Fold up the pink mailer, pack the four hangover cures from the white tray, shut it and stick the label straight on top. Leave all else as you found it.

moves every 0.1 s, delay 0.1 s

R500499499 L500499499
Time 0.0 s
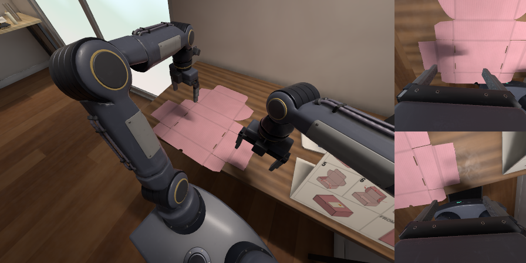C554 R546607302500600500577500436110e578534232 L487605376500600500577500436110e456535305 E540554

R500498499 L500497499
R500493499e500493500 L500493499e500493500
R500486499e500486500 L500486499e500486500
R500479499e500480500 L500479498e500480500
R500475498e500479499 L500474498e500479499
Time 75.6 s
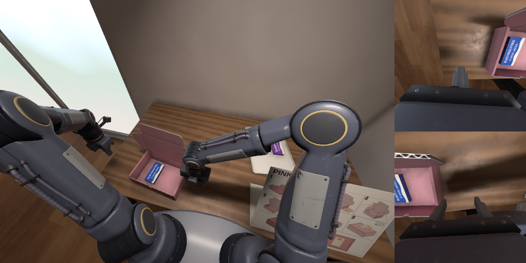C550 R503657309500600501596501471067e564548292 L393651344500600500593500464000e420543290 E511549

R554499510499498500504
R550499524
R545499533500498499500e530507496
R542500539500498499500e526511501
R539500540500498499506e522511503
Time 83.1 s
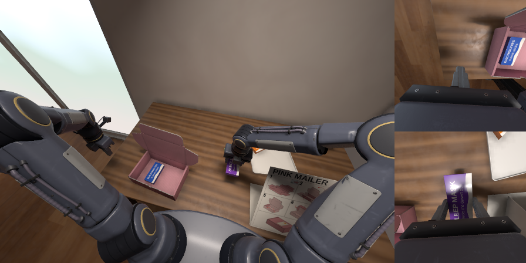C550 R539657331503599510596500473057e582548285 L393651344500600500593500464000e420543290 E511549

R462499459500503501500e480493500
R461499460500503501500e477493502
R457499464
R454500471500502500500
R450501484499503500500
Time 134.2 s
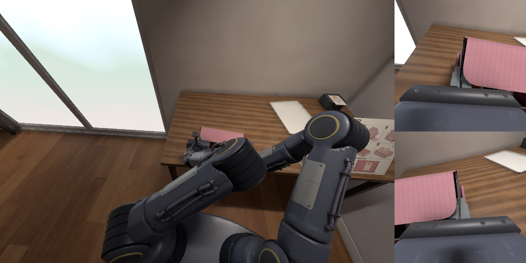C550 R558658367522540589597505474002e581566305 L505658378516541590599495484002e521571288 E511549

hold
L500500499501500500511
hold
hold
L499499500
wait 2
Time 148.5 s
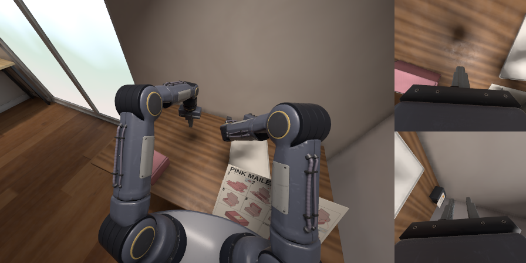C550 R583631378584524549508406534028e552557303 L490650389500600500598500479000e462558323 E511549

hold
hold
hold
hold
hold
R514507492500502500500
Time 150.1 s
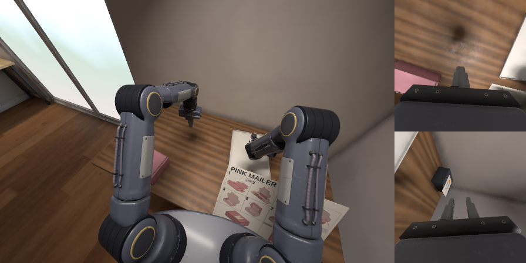C550 R618651360590524538512406532028e567565308 L491650390500600500598500479000e463558324 E511549

R542526489500504500500
R542528496
R540529502
R534526505
R527521506
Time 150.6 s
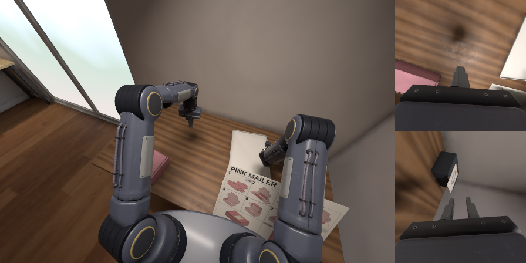C550 R640665357592524532513406531028e577577313 L491650390500600500598500479000e462558323 E511549

R514511504
R505503501
R499499500
hold
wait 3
R499498500
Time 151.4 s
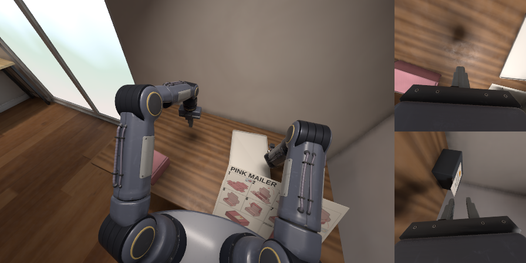C550 R647671359591524533513406531028e581584315 L491650390500600500598500479000e462558323 E511549

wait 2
R499499499
hold
R503505499
R510514501
R516522503
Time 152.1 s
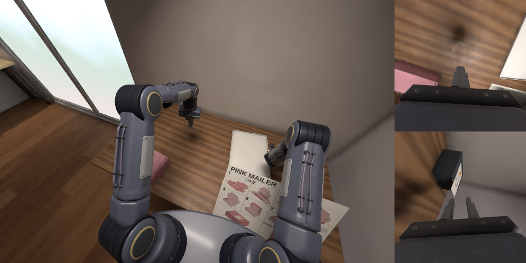C550 R648672359591524533513406531028e581584315 L491650390500600500598500479000e463558324 E511549

R519524504
R521519504500499500500
R524511506
R525504508
R524501508
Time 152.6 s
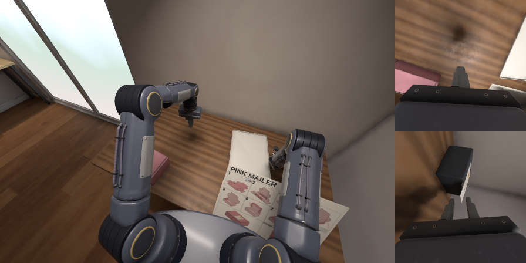C550 R659682362591524533513406531028e586595317 L491650390500600500598500479000e462558323 E511549

R516499505
R508499502
hold
R499499499
R499499499500500500472
R499498499
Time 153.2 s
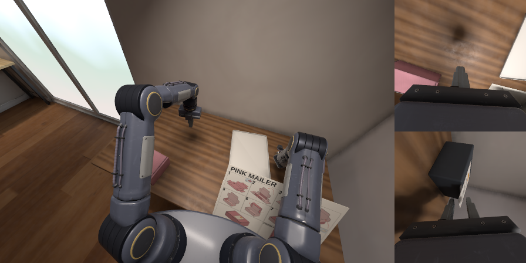C550 R665682364591524533513406532028e589598316 L491650390500600500598500479000e462558323 E511549

hold
hold
R499499499
hold
hold
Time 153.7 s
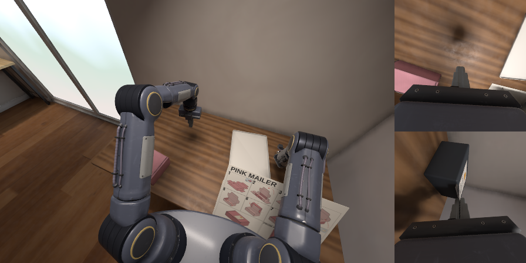C550 R666680365592522533512405530000e589598316 L491650390500600500598500479000e463558324 E511549

hold
R498499497
R496484496
R491465495
R483450495499500501500
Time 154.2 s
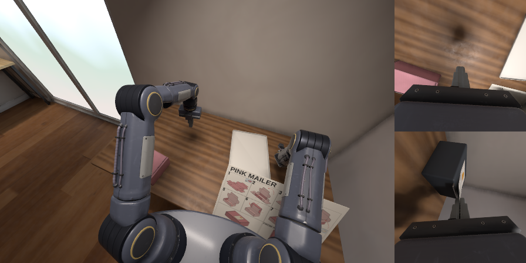C550 R664677363591523533513406531000e588595315 L490650389500600500598500479000e462559323 E511549

R478447498
R473450501500499500500
R465458505500498500500e484464486
R456469508500497500500
R450479510500497500500
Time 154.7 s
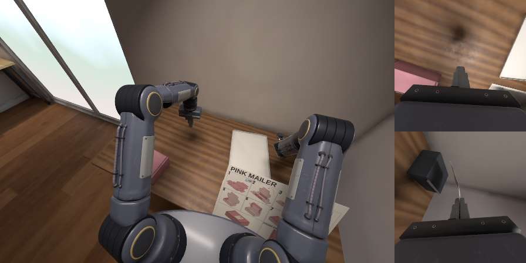C550 R651653365590524535513406532000e581572309 L491650390500600500598500479000e462558324 E511549

R447482512500497500500
R447483512500497500500
R447483513500496499500
R448484512500496499500
R448484512500497500500
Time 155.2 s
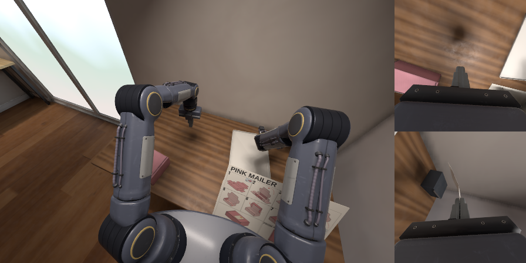C550 R624644371588524541511406533000e570563306 L491650390500600500598500479000e463558323 E511549

R448484512500497500500
R448483512500497500500
R446483513500496500500
R447484512501496500500
R451485511501496500500
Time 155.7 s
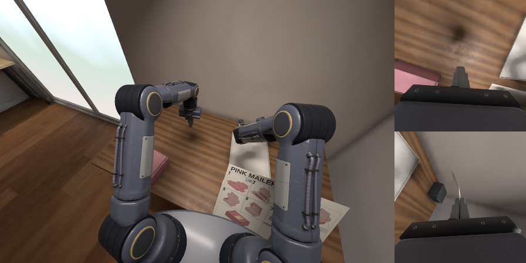C550 R596635378585524546509406533000e558559304 L491650390500600500598500479000e463558323 E511549

R456486510500497500500
R469490507500497500500
R484495503
hold
hold
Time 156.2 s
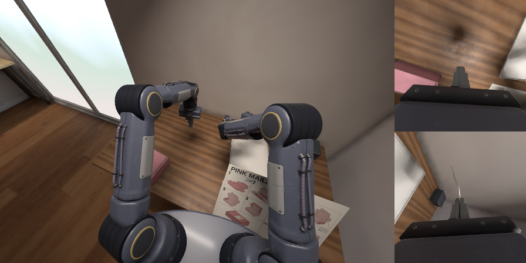C550 R580631382583524550507406533000e550557303 L491650390500600500598500479000e463558323 E511549

hold
R500499499
hold
B498504498
B495510496
B490519492
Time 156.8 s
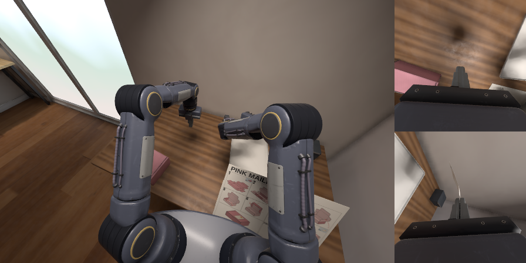C550 R580631382583524550507406533000e549557303 L490650389500600500598500479000e462558323 E511549

B486526490
B482534486
B480540484
B476547481
B474551479
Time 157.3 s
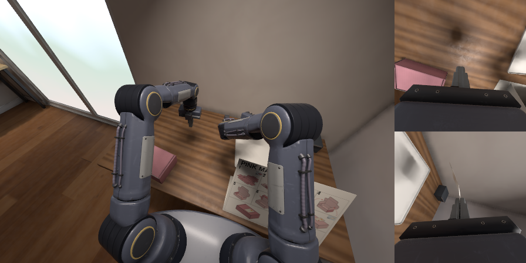C550 R580631382583524550507406533000e551557304 L490650389500600500598500479000e464558324 E511549

B471557477
B470560475
B468565474
B467567473
B466567473
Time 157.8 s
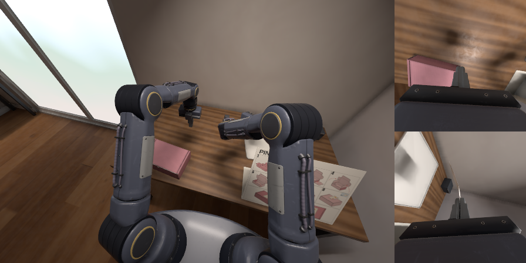C550 R580631382583524550507406533000e552557305 L490650390500600500598500479000e465558324 E511549

B467565473
B467565473
B468564474
B469561476
B471557477
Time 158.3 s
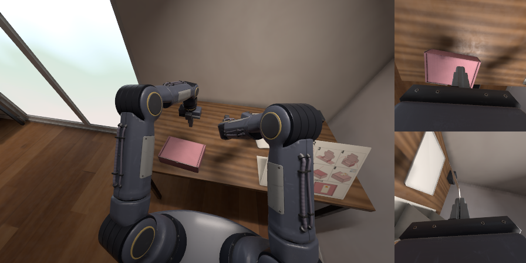C550 R580631382583524550507406533000e552557305 L491650390500600500598500479000e465558324 E511549

B473554478
B476548480
B479541484
B482535486
B486527489
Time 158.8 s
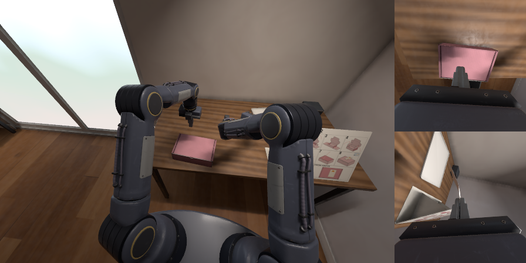C550 R581631382583524550507406533000e552558305 L491650390500600500598500479000e465559324 E511549

B489520491
B493512495
hold
hold
hold
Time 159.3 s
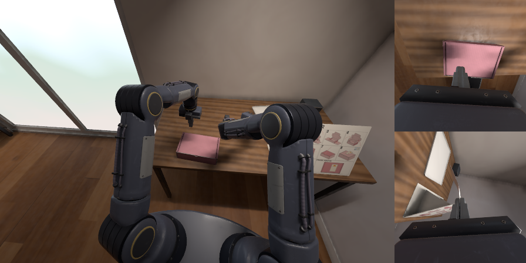C550 R581631382583524550507406533000e550558304 L491650390500600500598500479000e463559324 E511549

hold
hold
R486512493
R472526488
R461535484
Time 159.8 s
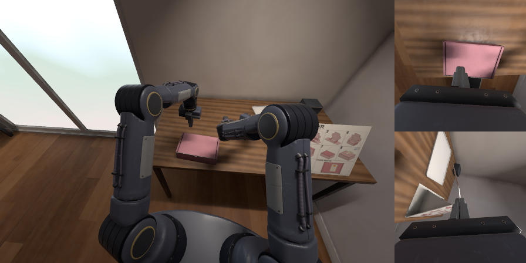C550 R577634380583524550507406533000e548558304 L491650390500600500598500479000e462558324 E511549

R459536483
R458537483
R457537483
R455531486
R450525488 L501501499
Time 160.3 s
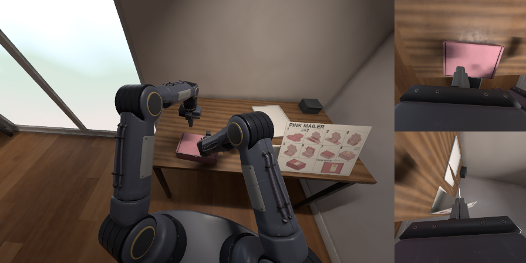C550 R556653372583524550507406533000e533570310 L491650390500600500598500479000e463558323 E511549

R445515492500499500500 L502508501
R444508495e471520498 L504517503
R442504497e471521496 L507525505
R442504497e470524495 L509529505
R443503497 L511529504
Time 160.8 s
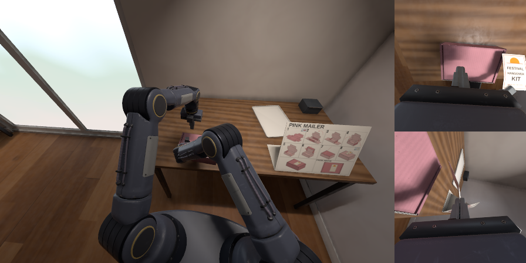C550 R527659370583524551507406533000e517582310 L493658392500600500598500479000e465562326 E511549

R444506497 L514527502
R453520498 L518526499
R466534498 L519522498
R482540498 L518517497500499500500
R494536499 L515512497
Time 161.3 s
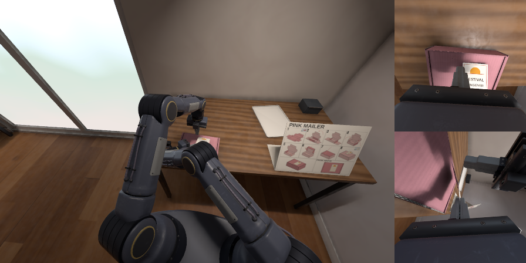C550 R503670369583524551507406533000e502599306 L501671392500600500598500479000e471571331 E511549

R501520500 L508505498
L504501498
hold
hold
L500499499
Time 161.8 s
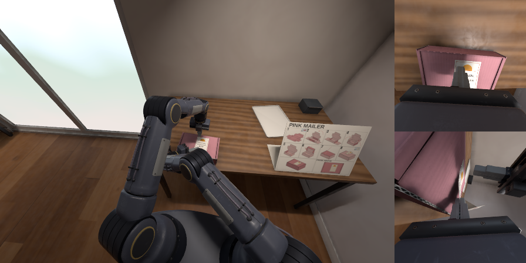C550 R502677369583524551507406533000e499608306 L504674392500600500598500480000e474573332 E511549

hold
R502500499
R503500499
hold
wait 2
R500499496 L512505497
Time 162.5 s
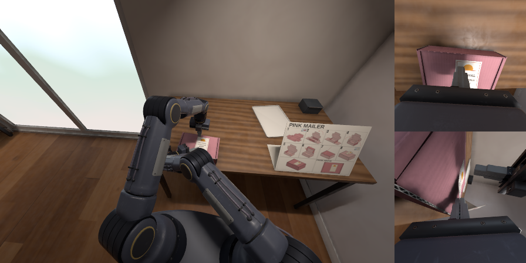C550 R503677369583524551507406533000e499608306 L503674392500600500598500480000e474573332 E511549

R500499494500501500500 L522511495
R500499494 L520516494
L508517497
L500515499
L500512499
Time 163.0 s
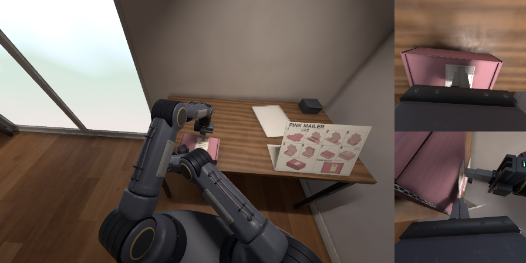C550 R503677367583524550507406533000e499608306 L509681390500600500598500480000e478577333 E511549

R500498499 L500506499
R500497499500500500513
hold
hold
hold
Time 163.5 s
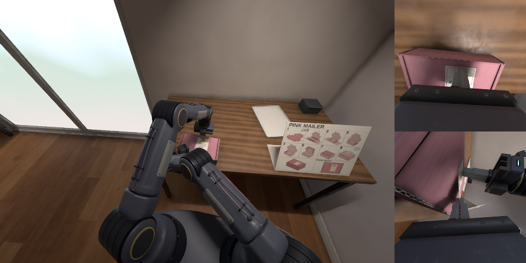C550 R503677368583524550507406533002e499607306 L509682391500600500598500480000e478579334 E511549

hold
hold
hold
R500499497
R500499492
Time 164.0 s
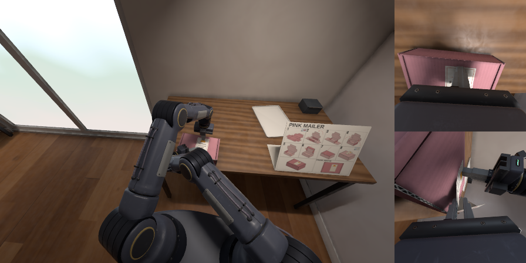C550 R502677368583524550507406533013e499607306 L510682391500600500598500480000e478579334 E511549

R502499483e502491500
R504499474
R504499470
R503501471499500500487
R502516482493500502500
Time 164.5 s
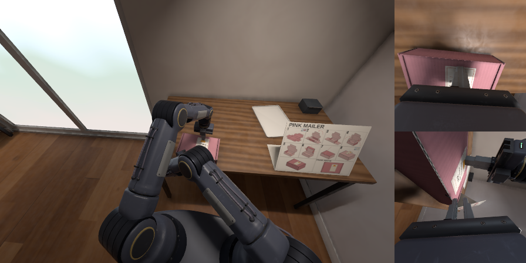C550 R503677356583524551507406534013e498601305 L510682391500600500598500480000e478579334 E511549

R502528495487500503500
R503524504489500502500
R502511507 L500504497
R502503506 L498505488
L496505476
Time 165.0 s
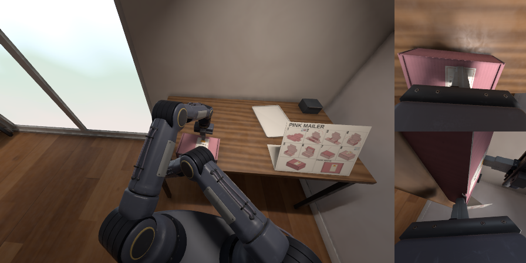C550 R504685356582532547509411546000e500605306 L509682391500600501598500480000e478579334 E511549

L494505466
L493505463
L493505463
L493505464
L493505464
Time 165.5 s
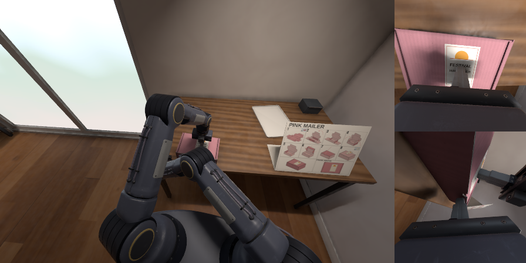C550 R504686356582533547509412546000e500606306 L507682377501600502598500480000e477570329 E511549

L494505467
L496505475
L497502486
L497488493
R502498499500499500500 L494472497499500500510
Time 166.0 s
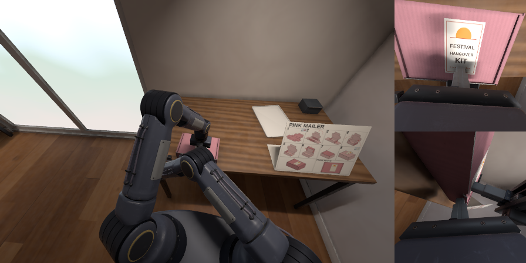C550 R504686356582533547509412546000e500606306 L505683368500600501598500480000e476564325 E511549

R508492488497499501500 L483462504500500500507
R516486478495500501510e515472506 L470467508500500500520
R529481479494500502506 L460473513
R540481486493500502514 L457480514499500500533
R547480489493501501500 L455481516
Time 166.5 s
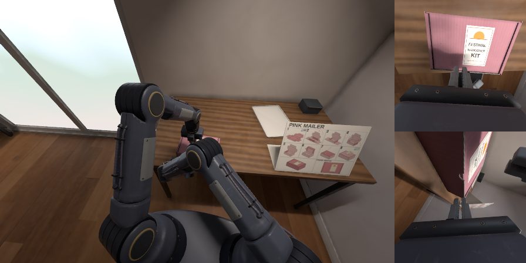C550 R513680350581538545510415552010e505596308 L491667371501600500598499480015e466555321 E511549

R547480489493501501516 L456482515500500501532
R546480489493501501500 L456482514
R547480490494500501526 L457482514500500500520
R547481490494500501500e540470501 L460483513
R546481490493501501512 L465485511
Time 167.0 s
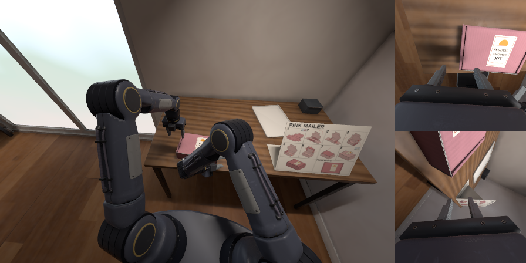C550 R537670345580544540512422562038e523577310 L468658380501600500598499480070e451553319 E511549

R543482490493501501500 L479490506
R536484491494500501500 L493496502
R523490494496500501500 L500499499
R509496498
R501499499
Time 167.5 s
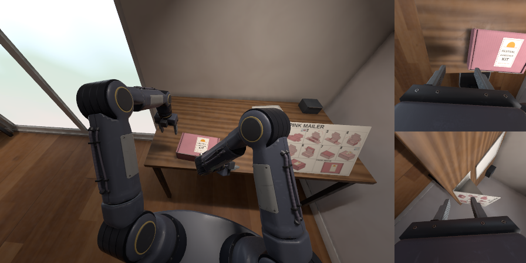C550 R553664341579550535514429569050e540564308 L460655382501600500598499480070e446553318 E511549

hold
hold
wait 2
L502499499
hold
hold
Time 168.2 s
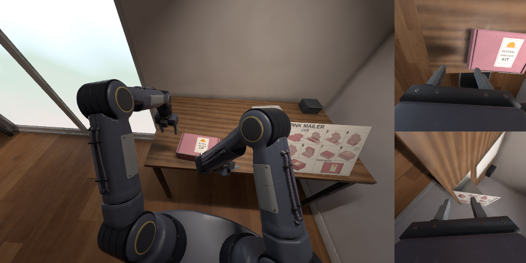C550 R553663341579550535514429569050e540564308 L461655382500600500598499480070e447553318 E511549

hold
hold
hold
hold
hold
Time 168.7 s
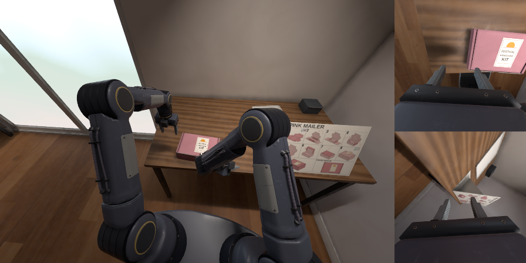C550 R553663341579550535514429569050e540564308 L461655382500600500598499480070e447553318 E511549

hold
hold
hold
hold
hold
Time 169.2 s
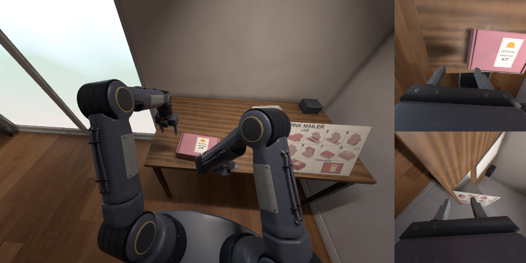C550 R553663341579550535514429569050e540564308 L461655382500600500598499480070e447553318 E511549

done
